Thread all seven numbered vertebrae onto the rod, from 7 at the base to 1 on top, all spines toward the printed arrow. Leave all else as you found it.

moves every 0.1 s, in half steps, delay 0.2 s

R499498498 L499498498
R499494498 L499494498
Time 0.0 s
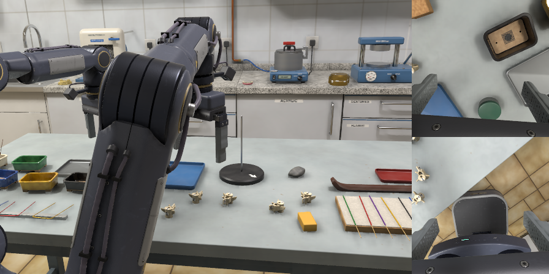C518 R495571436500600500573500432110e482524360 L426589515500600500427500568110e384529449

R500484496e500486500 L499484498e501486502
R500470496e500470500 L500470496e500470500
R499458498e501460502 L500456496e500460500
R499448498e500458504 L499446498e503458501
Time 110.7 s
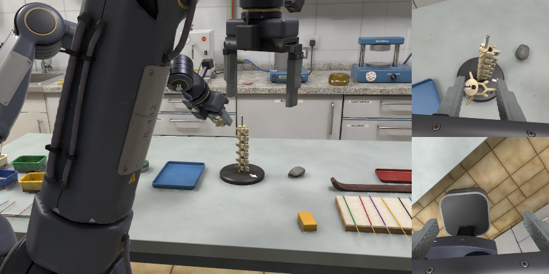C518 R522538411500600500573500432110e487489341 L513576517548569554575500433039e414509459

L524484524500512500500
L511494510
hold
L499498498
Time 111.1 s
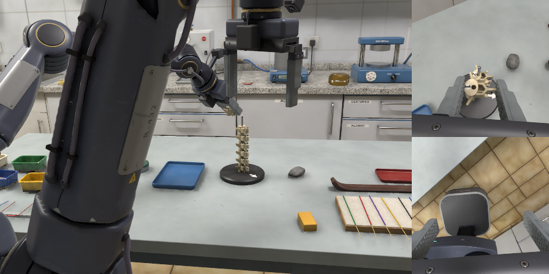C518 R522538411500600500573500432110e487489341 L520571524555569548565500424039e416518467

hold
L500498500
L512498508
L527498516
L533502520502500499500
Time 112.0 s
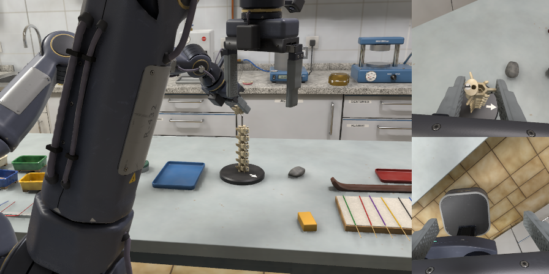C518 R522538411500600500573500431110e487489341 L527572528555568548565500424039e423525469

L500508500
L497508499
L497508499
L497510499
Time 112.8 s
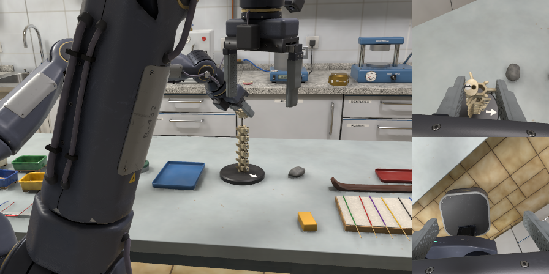C518 R522538411500600500573500431110e487489341 L529576530555568548565501424039e425528469

L499506498
L499514498
L497522499
L497524499
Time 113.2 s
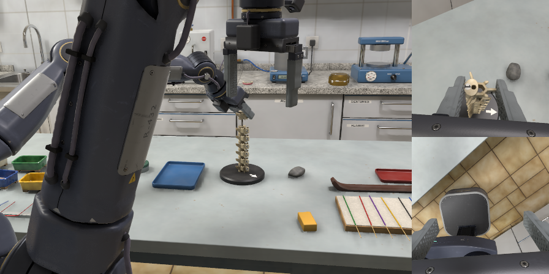C518 R522538411500600500573500431110e487489341 L529577530555568548565501424039e425528469

L497518499
L499510498500500500514
hold
hold
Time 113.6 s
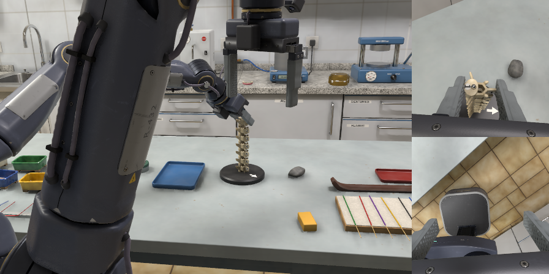C518 R522538411500600500573500431110e487489341 L529582530555568548565501424039e426530470

hold
hold
hold
hold
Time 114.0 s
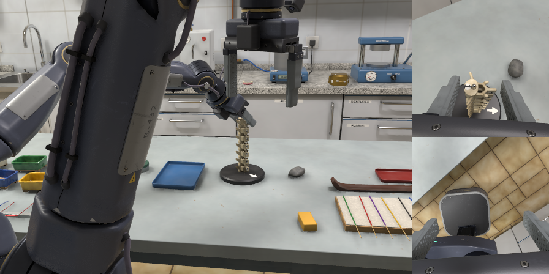C518 R522538411500600500573500432110e487489341 L529582530555568548565500424053e426530470

hold
hold
hold
L498498496
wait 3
L485494487
L471486476
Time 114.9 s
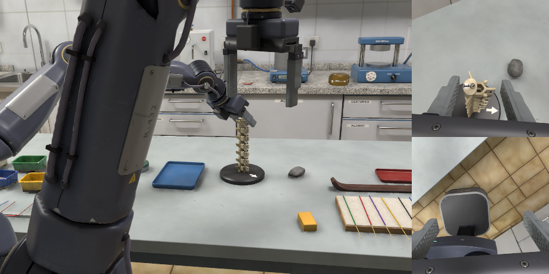C518 R522538411500600500573500431110e487489341 L529582529555568548565500424053e426530470

L456468463
L448452454
L450430455
L459412464
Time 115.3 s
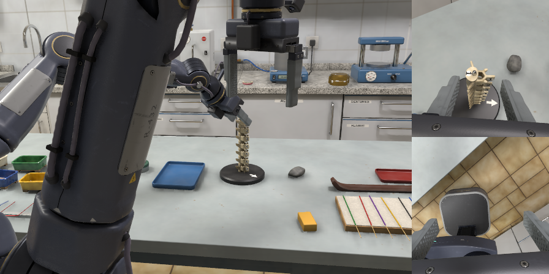C518 R522538411500600500573500432110e487489341 L524579525555568548565500424053e420523468

L469404472
L477408480
L484422485
L490450489
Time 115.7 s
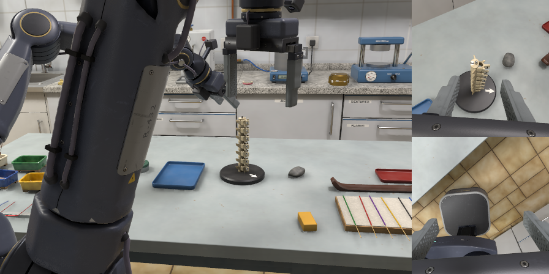C518 R522538411500600500573500432110e487489341 L516563518555568548565501424053e410511464

L495476494
L498490496
hold
hold
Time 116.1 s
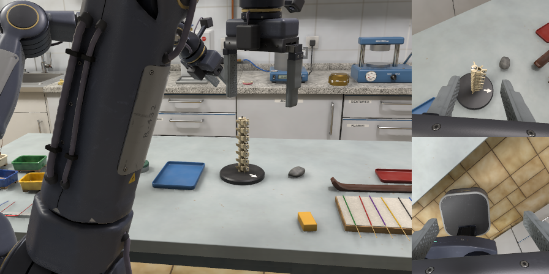C518 R522538411500600500573500432110e487489341 L513551516555568548565500424053e407508461

hold
hold
hold
hold
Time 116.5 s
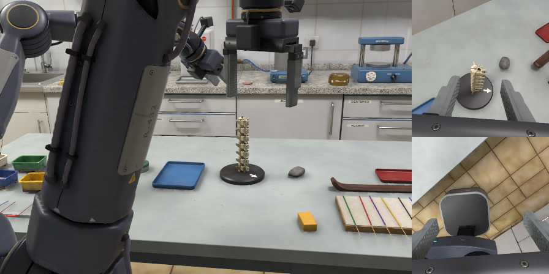C518 R522538411500600500573500432110e487489341 L513551515555568548565500424053e407508461

hold
hold
hold
hold
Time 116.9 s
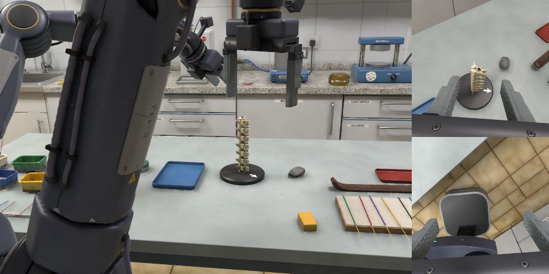C518 R522538411500600500573500432110e487489341 L513551515555568548565500424053e407508461

done
